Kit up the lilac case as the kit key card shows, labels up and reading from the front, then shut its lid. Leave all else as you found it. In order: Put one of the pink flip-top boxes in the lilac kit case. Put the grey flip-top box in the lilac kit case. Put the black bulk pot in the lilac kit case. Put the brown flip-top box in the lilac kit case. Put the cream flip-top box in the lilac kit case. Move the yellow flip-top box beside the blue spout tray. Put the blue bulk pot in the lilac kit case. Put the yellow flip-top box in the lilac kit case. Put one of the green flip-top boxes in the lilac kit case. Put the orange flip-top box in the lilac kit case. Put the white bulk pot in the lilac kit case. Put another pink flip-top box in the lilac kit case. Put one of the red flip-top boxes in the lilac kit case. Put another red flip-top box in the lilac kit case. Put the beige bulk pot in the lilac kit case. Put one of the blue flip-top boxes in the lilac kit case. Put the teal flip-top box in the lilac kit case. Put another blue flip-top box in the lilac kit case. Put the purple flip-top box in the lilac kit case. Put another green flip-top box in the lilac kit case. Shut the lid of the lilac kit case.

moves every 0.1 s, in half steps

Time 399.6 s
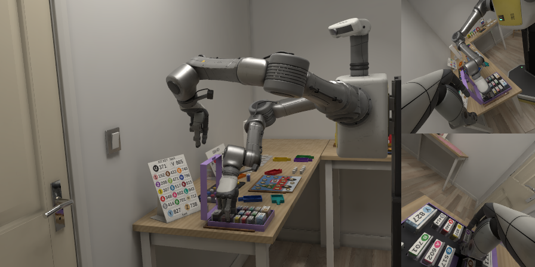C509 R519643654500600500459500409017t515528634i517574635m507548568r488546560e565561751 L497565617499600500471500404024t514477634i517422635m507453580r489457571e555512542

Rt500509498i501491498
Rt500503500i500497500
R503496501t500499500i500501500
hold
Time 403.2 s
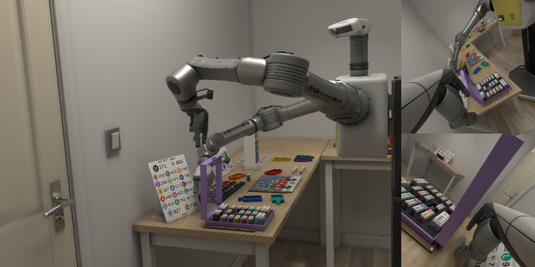C509 R497638690495597476474476406024t514523634i517579635m507547580r489543571e576570768 L497565617500600500471500404024t514477634i517422635m507453580r489457571e555512542

hold
hold
R500508500500504500500t500497500i500502500
R499520498500506500500t499496500i499504500
R501526497
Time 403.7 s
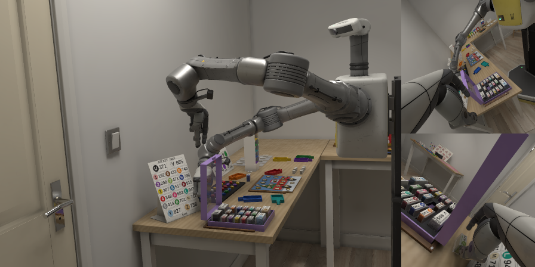C509 R496640690495597477472476407027t514521634i517580635m507547580r489543571e576571768 L497565617500600500471500404024t514477634i517422635m507453580r489457571e555512542

R504524499
R503518501
R503512501
hold
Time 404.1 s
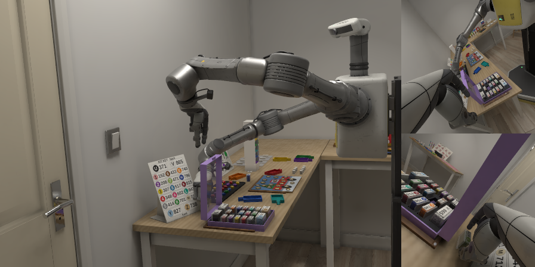C509 R496644690495597476472476407029t513519634i516583635m507547580r489543571e576574766 L497565617500600500471500404024t514477634i517422635m507453580r489457571e555512542

hold
hold
Rt501504500i501497500
Rt501508500i500493500
Rt502511500i500490500
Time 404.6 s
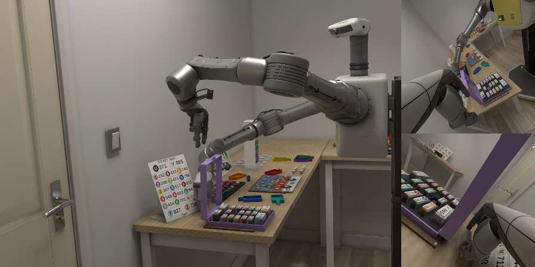C509 R496645690495597477472476407022t514524634i516578635m507547580r489543571e576574766 L497565617500600500471500404024t514477634i517422635m507453580r489457571e555512542

Rt501504500i500491500
Rt500499500i500499500
Rt500503499i501496499
Rt501510498i501492498m500500497r500500497
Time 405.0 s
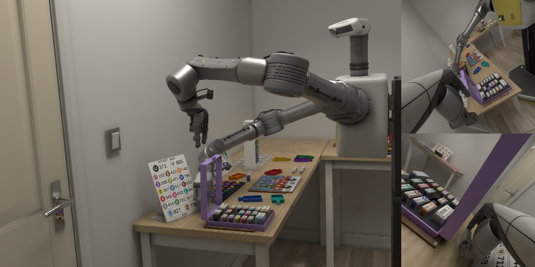C509 R496645690495597477472476407019t515526634i517575635m507547580r489543571e576574766 L497565617500600500471500404024t514477634i517422635m507453580r489457571e555512542

Rt501514497i501488497
R503494501t501512497m500500496r500500497
R503486501t501513497i501488497m500500497r500500497
R503474501t501512497m500500497r500500497
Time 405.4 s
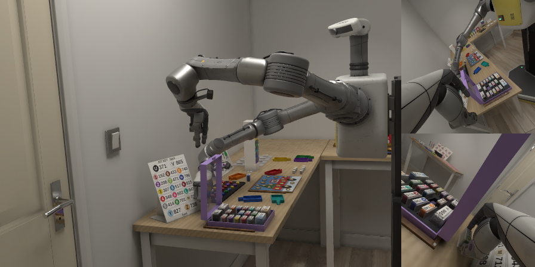C509 R496643690495597477472476407017t515528634i516575635m507547575r489543567e576574766 L497565617500600500470500404024t514477634i517422635m507453580r489457571e555512542

R504464501t501512497m500500497r500500497
R504466501t501512497m500500497r500501497
Rt501512497m500500497r500501497
Rt501512498m500500497r500501497
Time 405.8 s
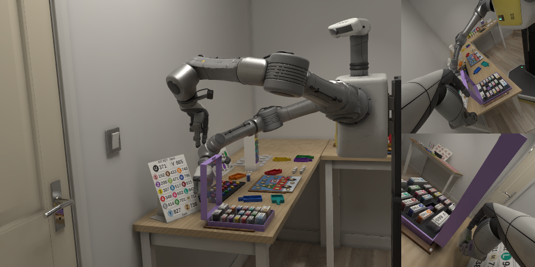C509 R496638690495597477472476407017t515527634i516574635m507547572r489544563e576571768 L497565617500600500470500404024t514477634i517422635m507453580r489457571e555512542

Rt501512498m500500497
Rt501512497m500501497r500501498
R508494516t501513497e502494508
R512488544t501513497r500502499e513490527
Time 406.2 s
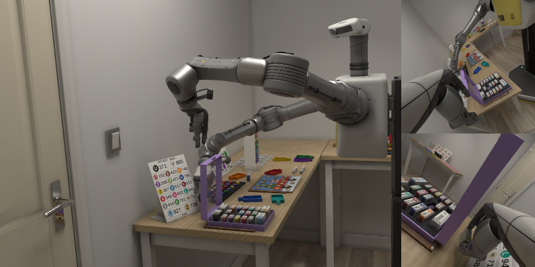C509 R497638692495597477472476407018t515527634i516574635m507548568r489545561e576570769 L497565617500600500470500404024t514477634i517422635m507453580r489457571e555512542

R526482573t501512497e529490551
R545478593500498500500t500512497r500501499e546490569
R562480591500484500500t500512497e548496564
R577486574500462500500t500513497e536506541
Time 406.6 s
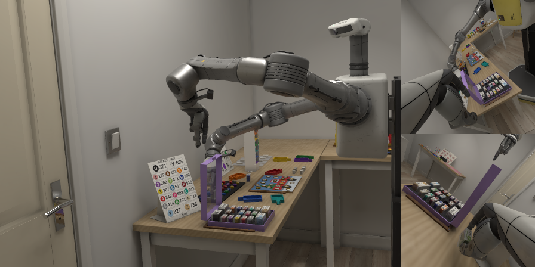C509 R505634708495597477476476406018t515527634i516574635m507548568r489546560e585567783 L497565618500600500470500404024t514477634i517422635m507453580r489457571e555512542

R581492547499444498500t500513497e517510513
R576496519499436498500t500513497e494510489
R568502497499436498500t500513497e479508473
R563506481501436497500t500513497
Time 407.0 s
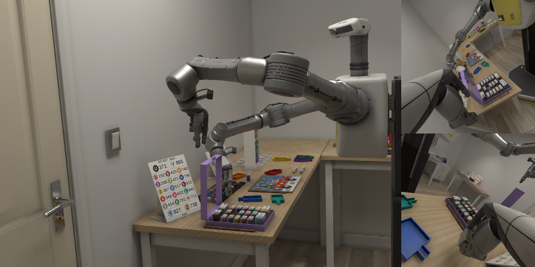C509 R523634714506597477523476406018t515527634i516574635m507548568r489546560e587569785 L497565617500600500471500404024t514477634i517422635m507453580r489457571e555512542

R560508472501440497500t500513497
R555510463501446497500t500513497
R548514459501458497500t500513497
R539516458499474498500t500513497
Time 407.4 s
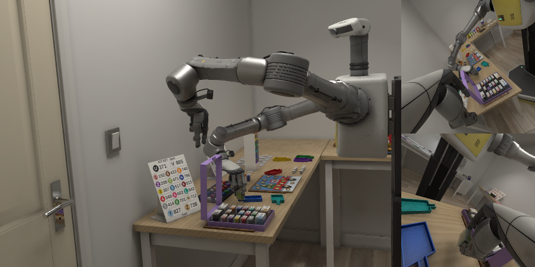C509 R532637707514597481551476418018t515527634i516574635m507548568r489546560e582571777 L497565617500600500470500404024t514477634i517422635m507453580r489457571e555512542

R529512467500486500500t500513497
R516504484500494500500t500513497
Rt500513497e494494494
Rt500513497
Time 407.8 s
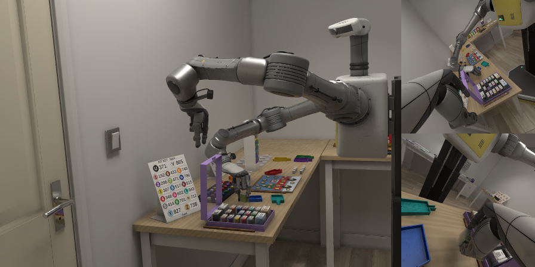C509 R536638703515597481556476421018t515527634i516574635m507548568r489546560e581572775 L497565618500600500470500404024t514477634i517422635m507453580r489457571e555512542

Rt500513497
R503498501t500513497
R503506501t500513497
R504518501t500513497
R504526501t500513497
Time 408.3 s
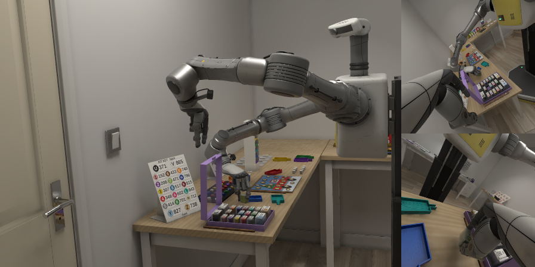C509 R536640703515597481556476421018t515527634i516574635m507548568r489546560e581573775 L497565617500600500471500404024t514477634i517422635m507453580r489457571e555512542

R503524501t500513497
R503518501t499513497
R504510501t499513497
R503504501t499513497
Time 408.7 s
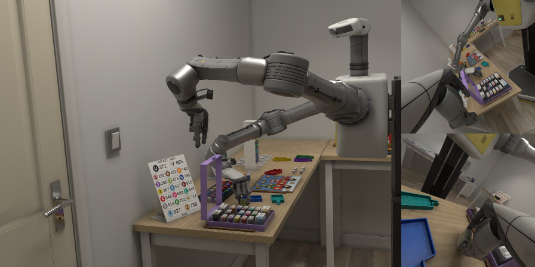C509 R536645703516597481556476421018t515527634i516574635m507548568r489546560e581576773 L497565617500600500470500404024t514477634i517422635m507453580r489457571e555512542

Rt499513497i502488498
Rt499512497
Rt499512497
Rt499512497
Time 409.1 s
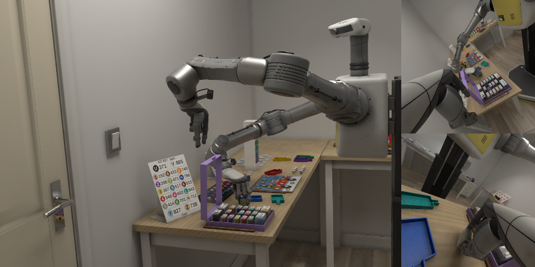C509 R536645703515597481556476421018t515528634i516575635m507548568r489546560e581576773 L497565617500600500471500404024t514477634i517422635m507453580r489457571e555512542

Rt500506499i501494499 Lt500503500i500496500
Rt500499500i500499500
R503498501i500501500
Rt500499500
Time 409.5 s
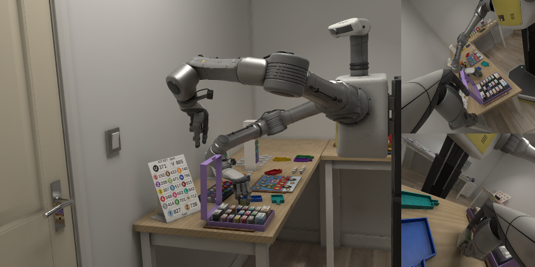C509 R536645703515597481556476421020t515526634i516576636m507548568r489546560e581576773 L497565617500600500470500404028t514480634i517418636m507453580r489457571e555512542

R502496499t500499500i500501500 Lt500501500
Rt500499500
R504492501t499495500i500505500m500500501r500500501
R504486501t499494500i500506500m500499506r500498505
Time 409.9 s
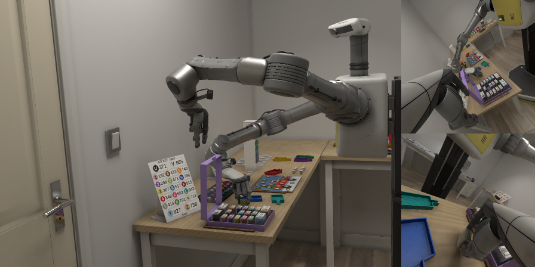C509 R536644703515597481556476421022t514525634i516578636m507548568r489546560e581575774 L497565617500600500470500404029t513481634i517418636m507453580r489457571e555512542

R503476503i500504500m500498508r500497507 L513494508500506500500
R504462507498502501500m500499508r500497507 L532488521501518502500
R514448531493512504500m500500506r500499506e528476552 L550498543501534502500
R528436567485524511500t500499500r500500504e572474598 L564522561499548503500
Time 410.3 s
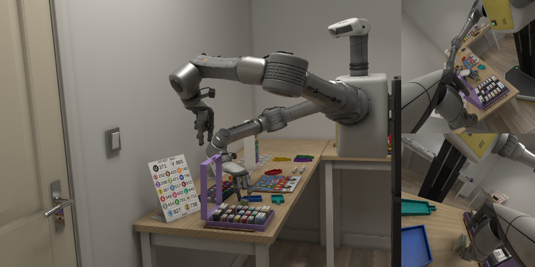C509 R536638704514597480555476420028t514520634i516582636m507546577r489543567e584572780 L501564620499600501462500408029t513481634i517418636m507453580r489457571e554512543

R539430593482534514500m500500502e604472619 L569544576499558503500
R542428602484536516500m500500501r500500502e619468612 L568554585501560502500
R542426602488536514500m500500501r500500501e620460597 L562562585501562502500
R541426600491534511500e622454582 L557566584501562502500
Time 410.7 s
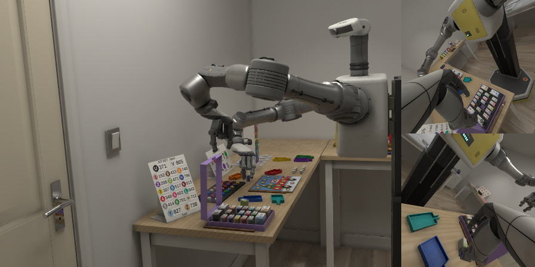C509 R544621725495595468535472411029t513519634i516582636m507547580r489543571e608564804 L516576639497600501423499436029t513481634i517418636m507453580r489457571e542516553

R541428600494534508500e617446567 L551566586501562502500
R539428601500532506500 L548568587502562499500
R539428601503532503500 L544570589502562499500e427550612
R539426599505532503500 L538570591500562500500e434546627
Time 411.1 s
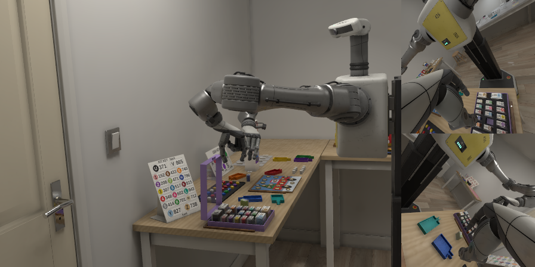C509 R552606747482594471514473405029t513519634i516582636m507547580r489543571e633550816 L526591658498600503403499478029t513481634i517418636m507453580r489457571e526525573

R538426597506530500500 L534570592501562502500
R536428596509530495500 L532572591500560500500
R533426594510530491500 L527574588500560500500
R533424594511530488500e560432497 L522576587499562503500e482558649
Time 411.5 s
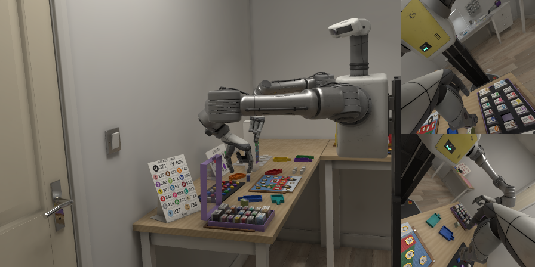C509 R559590768478596481491479403029t513519634i516582636m507547580r489543571e653535819 L532607678500600503403500523029t513481634i517418636m507453580r489457571e517537602

R531424593512530486500e548436493 L520578586499562503500e499554650
R530424591513530483500 L515580585499560503500e510556646
R525428582513526481500 L512578574499554503500e520558626
R520436573512524479500 L507572561499544503500e525552603
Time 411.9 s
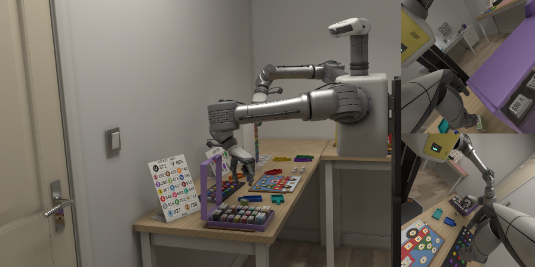C509 R566575789487599493469489406029t513519634i516582636m507547580r489543571e663523817 L536624696501600501422501563029t513481634i517418636m507453580r489457571e518549632

R515446558510520480500 L501564542499532503500e525542576
R512456544507516483500 L499554521501518502500e518534549
R509470527504510488500 L498536507501508504500
R503486510 L500516500
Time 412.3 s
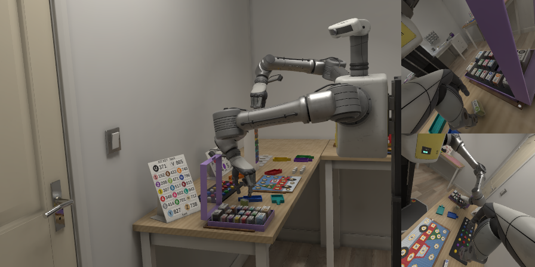C509 R569566800499600499456498410029t513519634i516582636m507547580r489543571e664520816 L536636703501600499434501575029t513481634i517418636m507453580r489457571e522556644

L499500498501500502500
hold
L501498497
hold
L501498496
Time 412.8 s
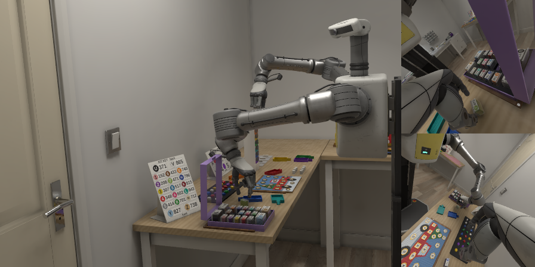C509 R569566800499600499456499410029t513519634i516582636m507547580r489543571e663520816 L536636703500600500434500575029t513481634i517418636m507453580r489457571e522556644

R502500493 L500498494
L500500494
hold
hold
hold
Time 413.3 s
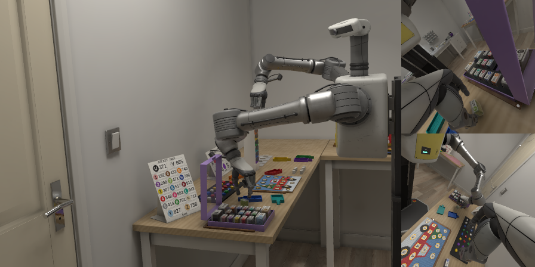C509 R569566800499600499456499410029t513519634i516582636m507547580r489543571e663520816 L536637702500600500434500575029t513481634i517418636m507453580r489457571e522556643

L503508495
R501496496 L504520494500498500500
L503526495
L501524497
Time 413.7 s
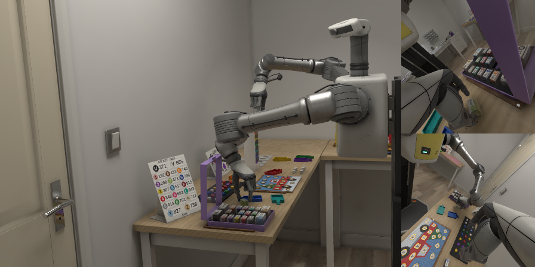C509 R569566799499600499456499410029t513519634i516582636m507547580r489543571e663520816 L536640702500600499433500574029t513481634i517418636m507453580r489457571e522559643

L501520497
L503512497
L501504497
hold
hold
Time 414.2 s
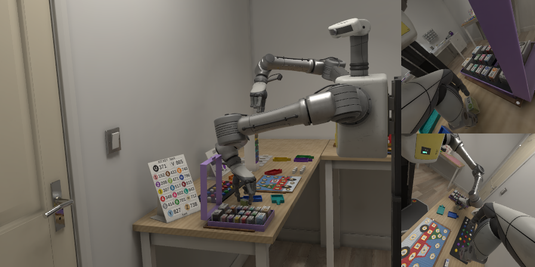C509 R569566799499600499456499410029t513519634i516582636m507547580r489543571e663520816 L536644702500600499433500574029t513481634i517418636m507453580r489457571e523561644

Lt500498500i499502500
Lt501495500i500505500
Li500505500
Lt501496500i500505500
Lt501496500i500505500
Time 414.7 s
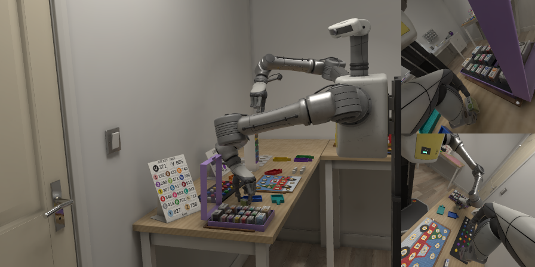C509 R569566799499600499456499410029t513519634i516582636m507547580r489543571e663520816 L536644702500600499433500574022t514476634i517423636m507453580r489457571e523561644

Li500505500
Lt501496500
Lt500498499i500504499
Lt501493498i501508498m500500497r500500498
Lt501488497i502513496r500500497
Lt501488497i501512497m500500496r500500497
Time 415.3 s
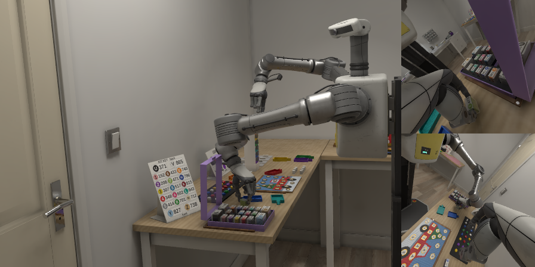C509 R569566799499600499456499410029t513519634i516582636m507547580r489543571e663520816 L536644702500600499433500574018t515474634i517427635m507453579r489457570e523561644

L501490497t501488497m500500497r500500497
L501480497t501488498m500500497r500500497
L501470497t500488498m500500497r500500497
L503466497t501488498m500500497r500500497
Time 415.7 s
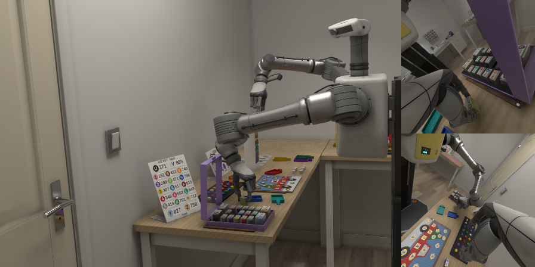C509 R569566799499600499456499410029t513519634i516582636m507547580r489543571e663520816 L536640702500600499433500574017t515473634i516427635m507453574r489457566e522559643

L503476497t501488497m500500497r500499497
L501490497t501488497m500500497r500499497
Lt501488497m500500497r500499497
Lt501488497m500500497r500499498
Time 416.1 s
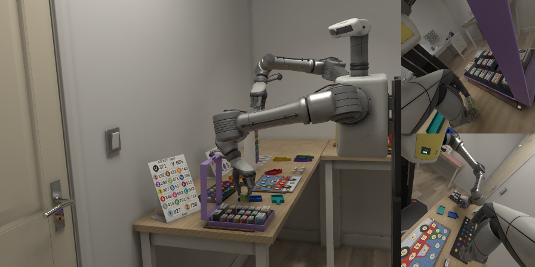C509 R569566799499600499456499410029t513519634i516582636m507547580r489543571e663520816 L536637702500600499433500574017t515473634i516427635m507453570r489456562e522558643

L501494497t501488497m500499498
L504468492502494499500t500489497m500499498r500498499e494478494
L506442485502486499500t500489497e487460479
L510430472500468500500t500488497
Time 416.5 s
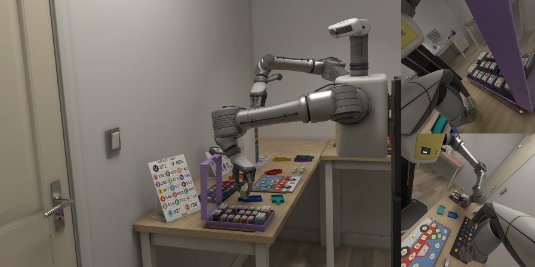C509 R569566799499600499456499410029t513519634i516582636m507547580r489543571e663520816 L537631701500600500430500571018t515473633i516427635m507452568r489454561e520553640

L513432458500450500500t500488498
L515444451501440497500t500488498
L517460450503438495500t500488498
L516474453503438495500t500488497e493484401
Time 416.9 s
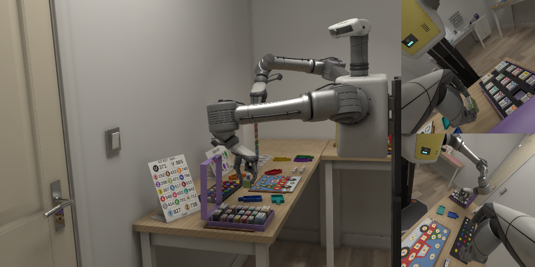C509 R569566799499600499456499410029t513519634i516582636m507547580r489543571e663520816 L540619692500600501407500538018t515473634i516427635m507452567r489453560e516547621

L512482454503436495500t500488497e499484399
L510488455503436495500t500488497
L508492453504438494500t500488497
L504496454507438496500t500488497
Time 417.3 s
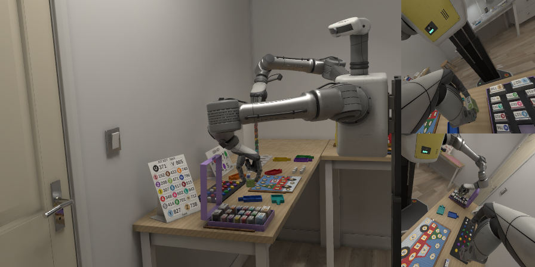C509 R569566799499600499456499410029t513519634i516582636m507547580r489543571e663519816 L542617683502600504400502493018t515473634i516427635m507452567r489453560e517544599

L501502458508438498500t500489497e523492396
R501498497 L497506459508438498500t500489497e528492400
L493510460510438497500t500488497e533492403
L486514463510438499500t500488497
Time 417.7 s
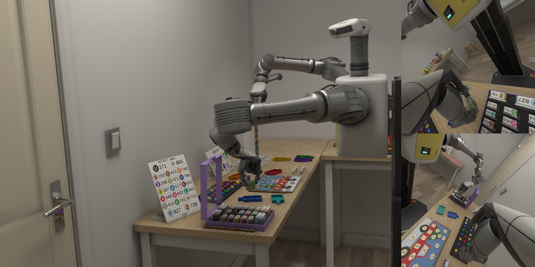C509 R569566799499600499456499410029t513519634i516582636m507547580r489543571e663520816 L541618675500600509414505449018t515473633i516427635m507452567r489453560e523541577

L479520463511440501500t499488498
L470526466511440501500t499488497
L462532468511442503500t499488497
L456536474512448504500t499488497
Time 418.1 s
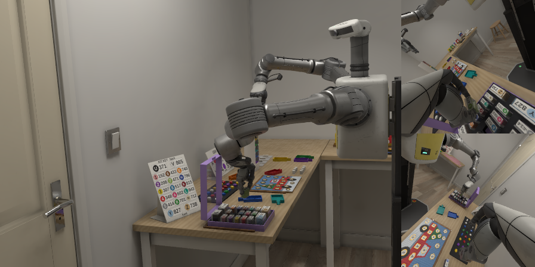C509 R569566799499600499456499410029t513519634i516582636m507547580r489543571e663521816 L534623668494599515444509418018t515473634i516427635m507452567r489453560e532542561

L453538480510456505500t499489497
L461538485508470504500t499489497
L472534490503484503500t499488497
L484522497501492504500t499488498
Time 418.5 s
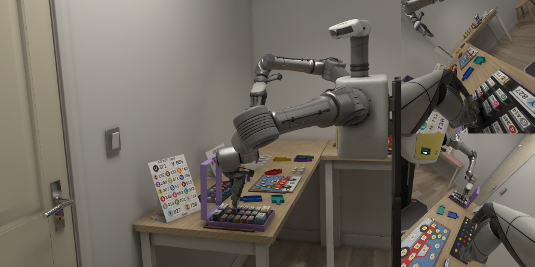C509 R569566799499600499456499410029t513519634i516582636m507547580r489543571e663521816 L526631665489598518465513407018t515473633i516427635m507452567r489453560e536548555

L496508499t499488498
Lt499488498
Lt499488497
L503500497t499488497i502512497
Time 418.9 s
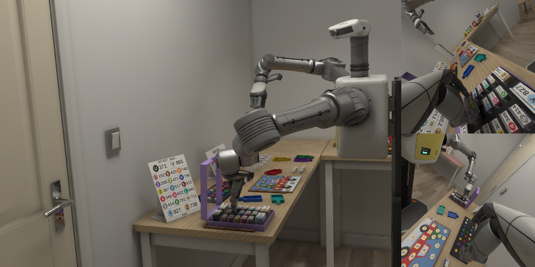C509 R569566799499600499456499410029t513519634i516582636m507547580r489543571e663521816 L525632665487598518466513407018t515473634i516427635m507452567r489453560e536549555

L504498494t499488497
L508500491t499488497
L506510494t499488497
L503520497t499489497
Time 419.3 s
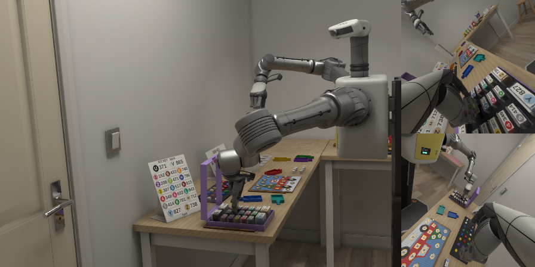C509 R569566799499600499456499410029t513519634i516582636m507547580r489543571e663521816 L526633664487598518466513407017t515473634i517427635m507452567r489453560e537550554

L502524499t499489497
L502524499t499488497
L502518499t499488497
L502512499t499488497
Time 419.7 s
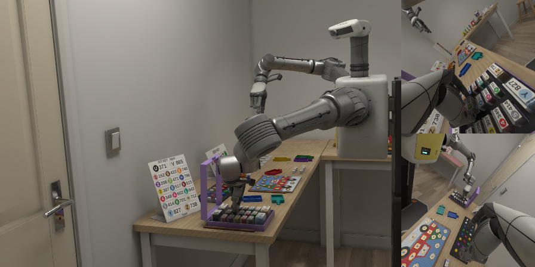C509 R568566799499600499456499410029t513519634i516582636m507547580r489543571e663521816 L526638664487598518466513407018t515473634i517427635m507452567r489453560e537553555

L502508499t498488497
L501506497t498488497
L504502492t498488497
L505500490t498488497
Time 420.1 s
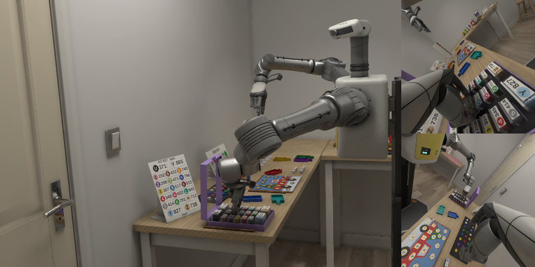C509 R569566799499600499456499410029t513519634i516582636m507547580r489543571e663521816 L526640664487598518466513407018t515473634i517427635m507452567r489453560e537554555

L504502494497500499500t498489497
L499504498492500494500t498489498
L495508504486498490500t498490498
L494510506480498485500t498490498
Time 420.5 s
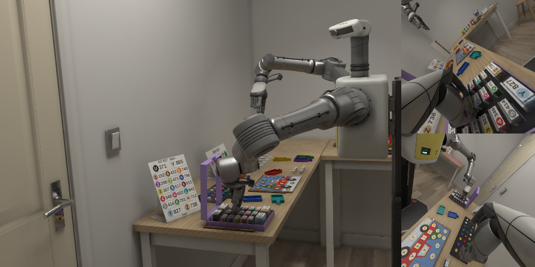C509 R569566799499600499456499410029t513519634i516582636m507547580r489543571e663521816 L526640664491599513467510406017t515472634i516426635m507452567r489453560e535553557

L494512508478500484500t498490498
L492512509480500485500t498490498
L497508505487500492500t498490498
Lt498489497
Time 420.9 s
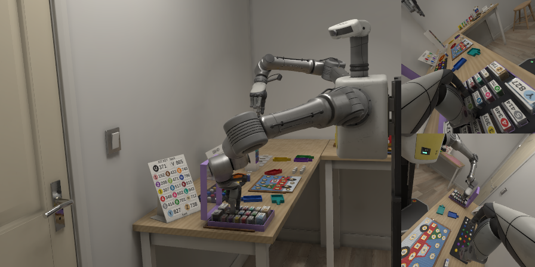C509 R568566799499600499457499410029t513519634i516582636m507547580r489543571e663521816 L525643665501600500467500406018t515473634i517427635m507452567r489453560e529552566

Lt498488497
Lt498488497
Lt498489497
Lt498489497
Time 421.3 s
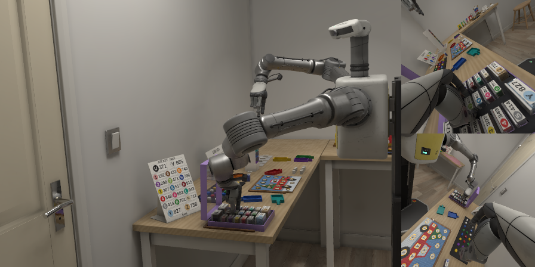C509 R569566799499600499456499410029t513519634i516582636m507547580r489543571e663521816 L525643665500600500467500406018t515473634i517427635m507452567r489453560e529552566

L500498500t498489497
Lt498489497
Lt498488497
Lt498488497
